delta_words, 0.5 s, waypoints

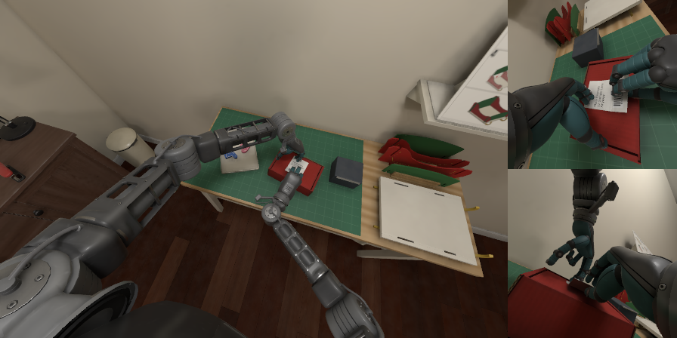R 177 673 317, 43 58 69, 38 -81 45, 9, tips 15 34 124, 24 57 125, 6 58 125, -10 41 63. L 158 678 392, -23 97 -3, -97 -23 -11, 82, tips 15 1 124, 25 -98 125, 6 -94 125, -10 -40 67. Base. Camera 771, 0 90 44, 100 0 0

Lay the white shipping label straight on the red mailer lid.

R right 1 up 2 away 1 tipnear 11 tipleft 7 open 9t500495500i500504500m500503500r500500503 L left 3 down 6 near 3 tipleft 1 open 1t500499500i499500500m500498501r500500500 B500500500
